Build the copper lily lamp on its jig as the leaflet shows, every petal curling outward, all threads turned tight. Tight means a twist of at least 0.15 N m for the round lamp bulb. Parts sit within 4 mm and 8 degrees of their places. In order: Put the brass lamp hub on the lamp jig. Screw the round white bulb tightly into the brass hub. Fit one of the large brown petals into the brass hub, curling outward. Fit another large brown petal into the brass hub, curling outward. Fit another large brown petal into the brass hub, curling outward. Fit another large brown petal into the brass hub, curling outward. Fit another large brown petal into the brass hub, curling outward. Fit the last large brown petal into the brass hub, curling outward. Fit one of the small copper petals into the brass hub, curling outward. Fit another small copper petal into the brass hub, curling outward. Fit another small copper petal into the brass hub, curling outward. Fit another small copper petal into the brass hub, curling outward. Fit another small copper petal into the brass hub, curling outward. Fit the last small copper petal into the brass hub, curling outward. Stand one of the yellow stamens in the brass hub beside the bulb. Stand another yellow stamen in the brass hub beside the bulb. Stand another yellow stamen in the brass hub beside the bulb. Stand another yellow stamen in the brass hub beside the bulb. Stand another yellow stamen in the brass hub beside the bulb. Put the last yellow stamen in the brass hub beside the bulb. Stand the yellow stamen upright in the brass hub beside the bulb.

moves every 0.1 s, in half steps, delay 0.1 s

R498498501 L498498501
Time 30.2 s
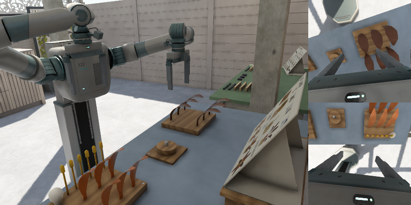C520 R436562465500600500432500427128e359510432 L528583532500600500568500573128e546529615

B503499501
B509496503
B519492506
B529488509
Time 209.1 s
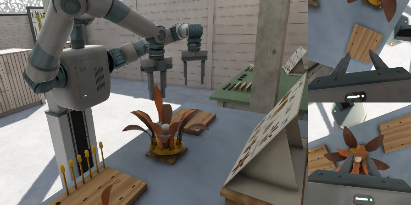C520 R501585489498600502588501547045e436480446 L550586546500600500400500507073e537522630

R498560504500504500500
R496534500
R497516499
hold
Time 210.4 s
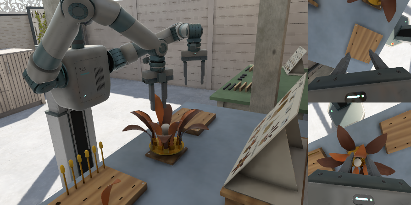C520 R501596490498600502590501544045e441484448 L550585546500600500400500507073e537522630

R496504500
R496508500501500497500
R496512500
R496512500
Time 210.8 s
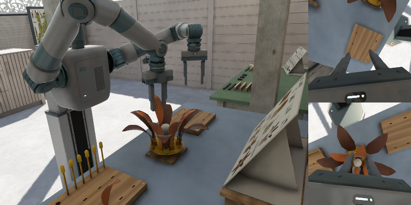C520 R501596490498600502590501544045e441484448 L550585546500600500400500507073e537522630

R496512500
R497512499
R497512499
R497512499
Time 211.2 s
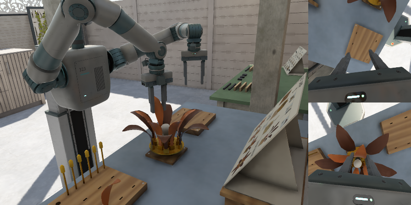C520 R500599490499600502590500544045e442485447 L550585546500600500400500507073e537522630

R497512499
R497512499
R497512499
R497512499
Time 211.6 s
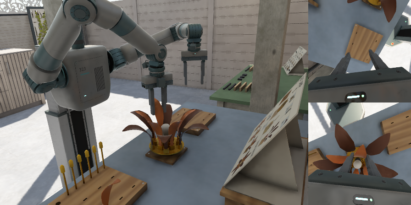C520 R501601490499600502590500544045e443486448 L550585546500600500400500507073e537522630

R497514499
R497514499
R497512499
R497512499
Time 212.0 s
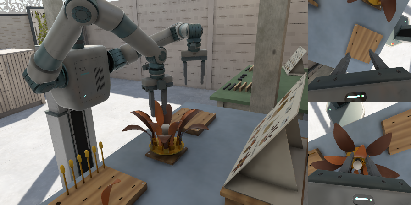C520 R501603490499600502590500544045e444487448 L550585546500600500400500507073e537522630

R497510499
R497508499
R497504499
hold
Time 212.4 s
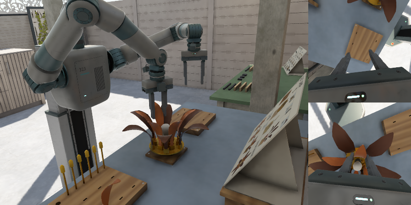C520 R501606490499600502590500544045e445488448 L550585546500600500400500507073e537522630

hold
hold
R497498499500500500510
R497498499500500500509
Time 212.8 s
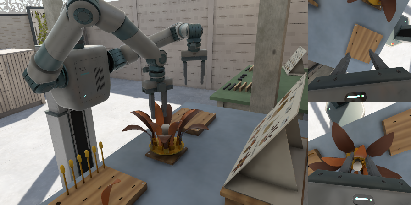C520 R501606490499600502590500544046e445488448 L550585546500600500400500507073e537522630

hold
hold
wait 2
R497474499
R496446498
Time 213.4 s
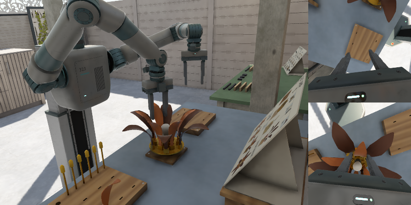C520 R501606490499600502590500544054e445488448 L550585546500600500400500507073e537522630

R492406486
R484384470500498500500
R471386433500494500500
R458406399500488500500
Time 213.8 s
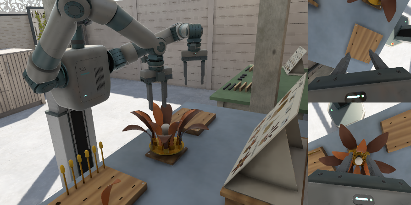C520 R500591487499600502589500545054e439483446 L550585546500600499400500507073e537522630

R447438371500484500500
R441464356500480500500e405510405
R440486350498478501500e410538391
R438498348497476499500e410554386
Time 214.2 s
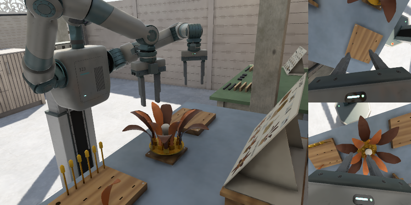C520 R492581466499600502585499553054e423481432 L550585546500600500400500507073e537522630

R437508346497476499500e410572386
R436510344497474499500e406582391
R436512344497476499500
R437512346497476499500
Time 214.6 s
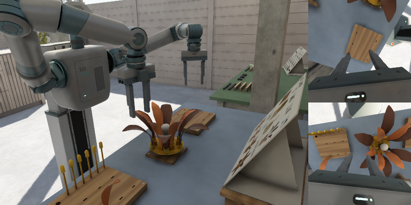C520 R482582441500600502577499564054e407491413 L550586546500600500400500507073e537522631

R439512348497476499500e413578429
R438514348497474499500e417580436
R440518347497476499500
R438528348497476499500
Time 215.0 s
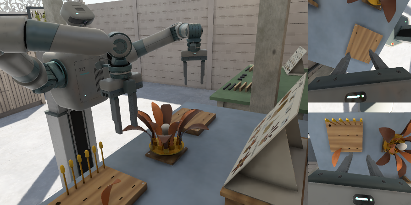C520 R473584416500600501567499575054e391504401 L550585546500600499400500507073e537522631

R442542353497480499500
R446560364497484499500
R456586389498488501500e465582470
R468608419e482580474
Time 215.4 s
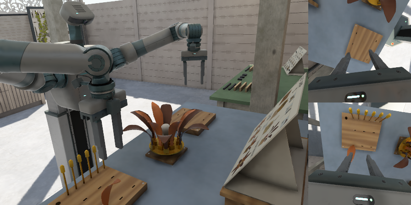C520 R464592393501600501558499581054e379515394 L550585546500600500400500507073e537522631

R479612454e495568480
R489604478e505552485
R496580493e508536490
R498558501e510524494
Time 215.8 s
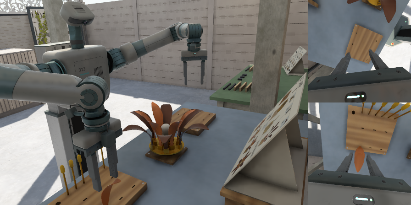C520 R460610384500600501556500583054e376526390 L550585546500600500400500507073e537522631

R499534503
hold
hold
hold
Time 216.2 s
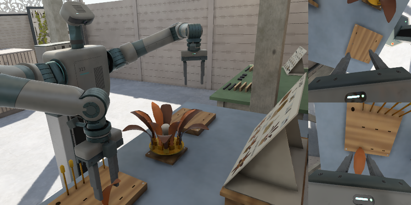C520 R460616384500600500556500583054e377530389 L550585546500600500400500507073e537522631

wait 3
R499498503
hold
hold
R499498503500500500460
R499498503500500500460
R498498501500500500460
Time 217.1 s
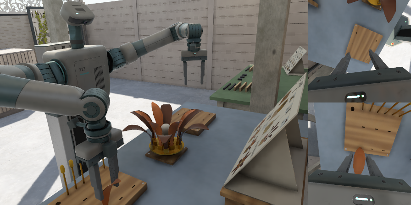C520 R461616385500600500556500583045e377530389 L550585546500600500400500507073e537522631

R498498501500500500490
R498498501499500498490
R498498501499500498490
hold
R498498501500500500500
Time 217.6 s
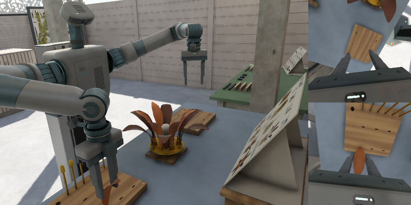C520 R461616385500600500556500583045e377530389 L550585546500600500400500507073e537522631

hold
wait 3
R499474503
R499446503
R500408504500498500500
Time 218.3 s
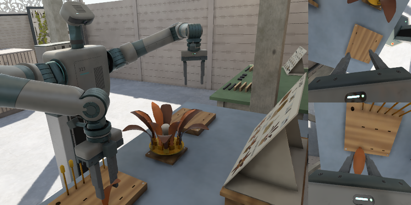C520 R460615384500600500556500583045e377529389 L550585546500600500400500507073e537522631

R501380509500496500500e501452513
R508362521500490500500e509440518
R516354535500482500500
R527358556500474500500
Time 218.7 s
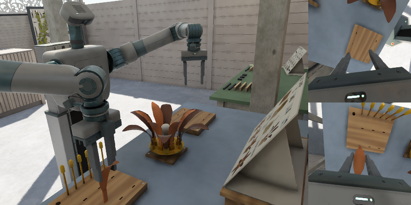C520 R461599385501600500554499584045e376523391 L550585546500600500400500507073e537522631

R536368574500466500500
R547386593500458500500
R553404608500452500500e568442531
R561426620500448500500e576446533
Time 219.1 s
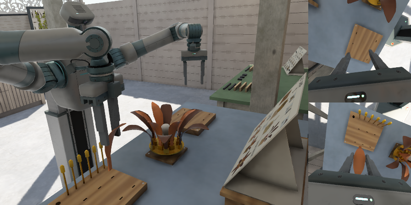C520 R467577396501600500539500592045e381513395 L550585546500600500400500507073e537522631

R565442627500446500500e582452535
R568456632500446500500e587460536
R567464635499444498500e592466540
R568468636501444497500e594470544
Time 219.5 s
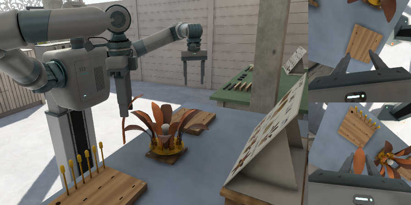C520 R477566416501600500510500599045e393504400 L550585546500600500400500507073e537522630

R568468636501444497500e596474547
R570468635502446499500e602476553
R570468635502446499500e602478557
R570470635502444499500e604482563
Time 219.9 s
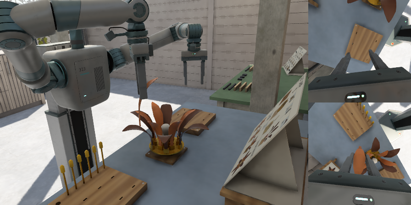C520 R489561438502600500479501598045e408499408 L550585546500600500400500507073e537522631

R568470636502444499500e602486569
R568480636501444497500e603492573
R567494635501446497500e603500573
R567520630502448499500e601516570
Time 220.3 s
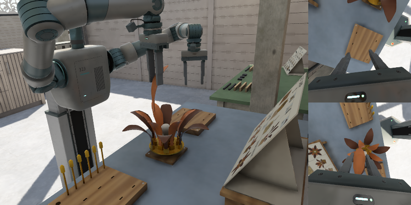C520 R501557460501600500449500586045e425496419 L550586546500600500400500507073e537522631

R562548622503450498500e599530564
R553584603503456498500
R541610583501462497500
R527626556501470497500
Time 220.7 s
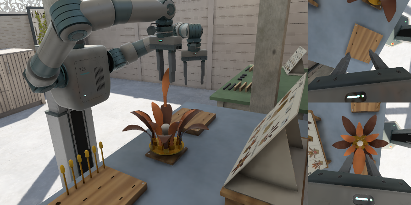C520 R512563480501600502427500568045e441499430 L550586547500600500400500507073e537522630

R516630537502478499500
R508618521
R502602511502494499500
R499576505
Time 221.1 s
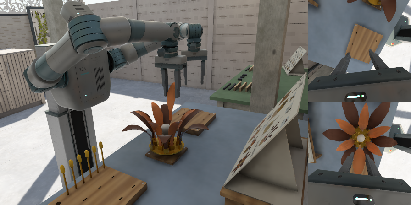C520 R516584488501600502418500557045e450510432 L550585546500600500400500507073e537522630

R497554502e512528497
R496532500e507514500
hold
hold
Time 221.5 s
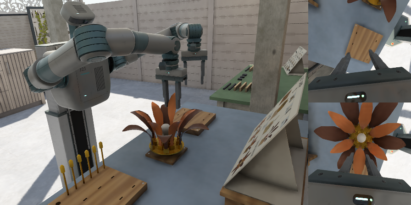C520 R516595489502600503417500556045e452515431 L550585546500600500400500507073e537522631

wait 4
R496498498
hold
hold
R496498498
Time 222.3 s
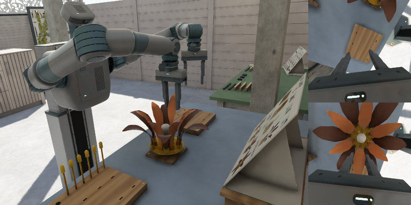C520 R516595488502600503417500556045e452515431 L550585546500600500400500507073e537522630

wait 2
R497500499
R497504499
R497508499
R497512499
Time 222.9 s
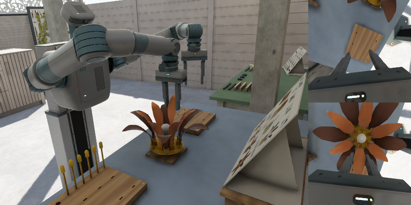C520 R516596488502600503417500556045e452515430 L550585546500600500400500507073e537522630

R497512499
R497512499
R497512499
R497514499
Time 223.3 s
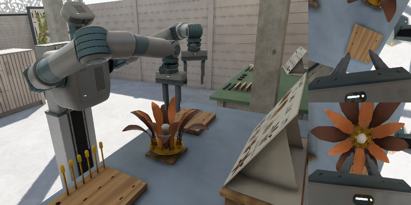C520 R516598488502600503417500556045e452517430 L550585546500600500400500507073e537522630

R497512499
R497512499
R497510499
R497512499
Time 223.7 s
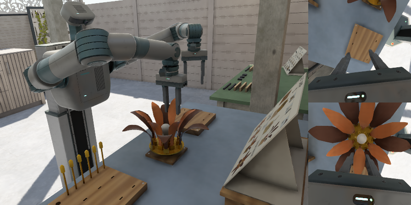C520 R516601488502600503417500556045e453518430 L550585546500600500400500507073e537522630

R497512499
R497514499
R497514499
R497514499
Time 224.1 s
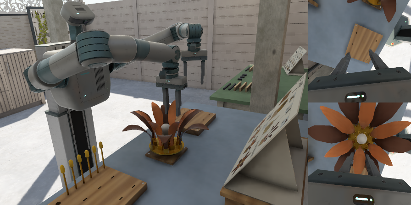C520 R516603488502600503417500556045e453519430 L550585546500600500400500507073e537522630

R497512499
R497510499
R497508499
hold
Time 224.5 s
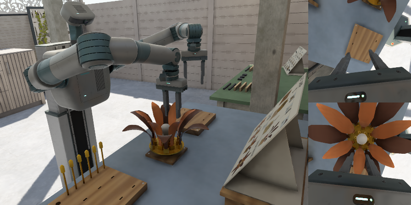C520 R516605488502600503417500556045e454521430 L550585546500600500400500507073e537522630

hold
hold
hold
R497498499499500498510
R497498499499500498509
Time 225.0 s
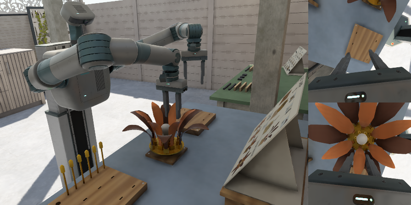C520 R516606488502600503417500556045e454521430 L550585546500600500400500507073e537522630

hold
hold
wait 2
R496474500
R495448499
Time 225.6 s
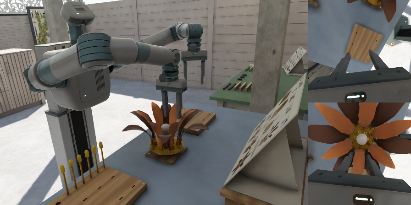C520 R516606488502600502417501556054e454521430 L550585546500600500400500507073e537522630

R487412494
R472390484
R439394465e438440467
R408414444
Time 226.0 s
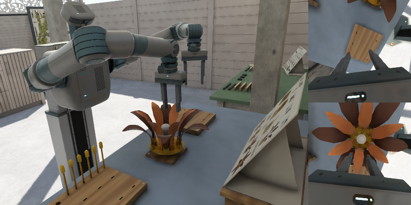C520 R515595487503600502417501556054e451515429 L550586546500600500400500507073e537522630

R382448429499500503500
R370476420
R364502418
R363516417e382510417
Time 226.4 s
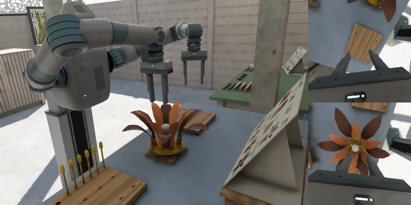C520 R499584477503600502417501556054e435508418 L550585546500600499400500507073e537522630

R363526417498500504500
R362528418
R362532418
R363534417e363540436
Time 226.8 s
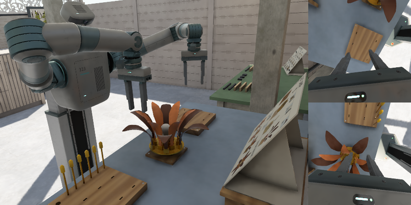C520 R477587464502600501417501556054e415510405 L550585546500600499400500507073e537522631

R363540417498500504500e357546441
R368548421e358552450
R383562430e376562461
R405576443
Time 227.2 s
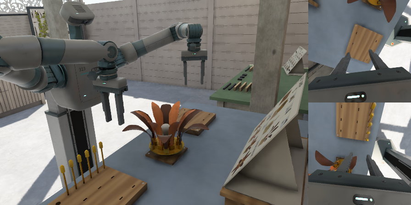C520 R456593450501600500417501556054e391517394 L550585546500600500400500507073e537522631

R437584466
R466586483
R488572496
R497554499
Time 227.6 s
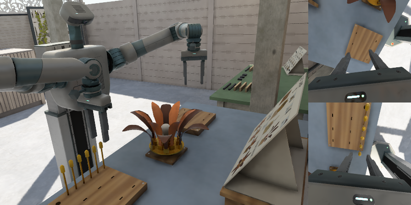C520 R444606443501600500417500556054e378527390 L549585546500600500400500507073e537522631

R498530501
R497514502
R497504502
hold
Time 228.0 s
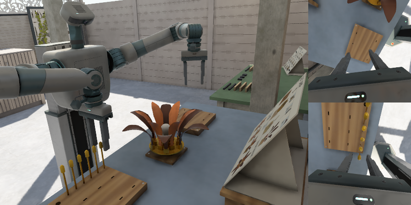C520 R443613442500600500417500556054e379531389 L550585546500600500400500507073e537522630

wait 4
R499498503
hold
hold
hold
